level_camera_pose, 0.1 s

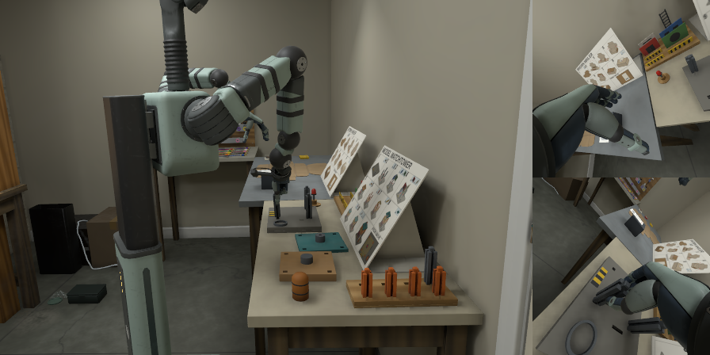R 27 381 1343, -5 100 6, 12 -5 99, 8, tips 14 25 105, 13 54 105, 6 37 59, -8 34 53. L -48 194 1582, 0 100 0, -88 0 -47, 81, tips 13 10 103, 18 -89 104, 3 -89 105, -11 -90 102. Base. Camera 1267, -1 22 98, 100 4 0
R507595586495600506512495599008t500500500i500500500m500500500r500500500 L488549645500600500412500453081t500500500i500500500m500500500r500500500 B500500500

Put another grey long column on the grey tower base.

R507596586495600506512495599000t499503499i500497499m500500501 L488549646
